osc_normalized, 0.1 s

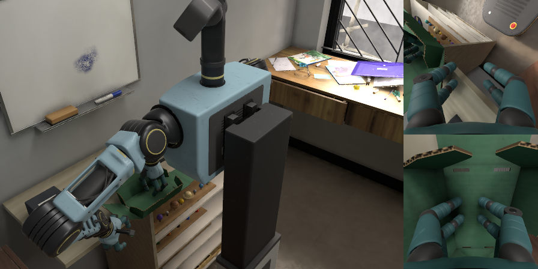R 359 -20 867, 1 -1 -100, -100 2 -1, 26, tips 19 -22 130, 19 20 130, -19 19 130, -19 -20 130. L 263 224 881, 24 -53 -81, -40 71 -58, 47, tips 18 30 131, 19 -32 131, -19 -33 131, -19 32 131. Base. Camera -526 713 1865, 55 -63 -55, -76 -65 0

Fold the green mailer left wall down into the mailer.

[0.000, 0.000, 0.000, 0.000, 0.000, 0.000, 0.47, 0.000, 0.000, 0.000, 0.000, 0.000, 0.000, 0.000, 0.000, 0.000, 0.000, 0.000, 0.000, 0.021, -0.008, 0.016, -0.016, -0.013, -0.103, 0.52, 0.000, 0.000, 0.000, 0.000, 0.018, 0.000, 0.000, 0.020, 0.000, 0.000, -0.017, 0.000, 0.000, 0.000, 0.000]
